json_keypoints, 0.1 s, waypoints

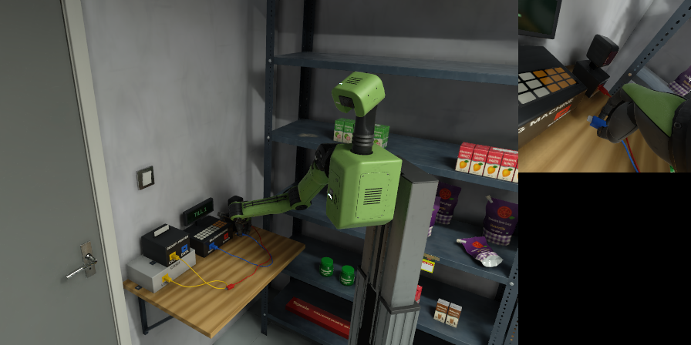R 335 -578 70, -1 -10 -100, -49 -87 9, 11, tips 13 33 124, 22 60 126, 4 58 125, -12 55 122. Base. Camera 596 1040 1057, -19 -91 -38, -98 20 1
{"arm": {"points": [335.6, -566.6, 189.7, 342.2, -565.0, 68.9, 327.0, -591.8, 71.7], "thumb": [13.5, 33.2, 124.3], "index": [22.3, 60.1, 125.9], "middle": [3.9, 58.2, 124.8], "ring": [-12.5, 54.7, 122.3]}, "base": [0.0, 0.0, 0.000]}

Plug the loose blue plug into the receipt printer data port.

{"arm": {"points": [333.0, -547.8, 196.1, 336.5, -550.3, 75.8, 326.9, -567.8, 77.5], "thumb": [16.5, 50.3, 119.1], "index": [20.1, 49.1, 121.8], "middle": [4.7, 53.7, 122.9], "ring": [-12.3, 53.5, 121.7]}, "base": [0.1, 0.0, 0.000]}
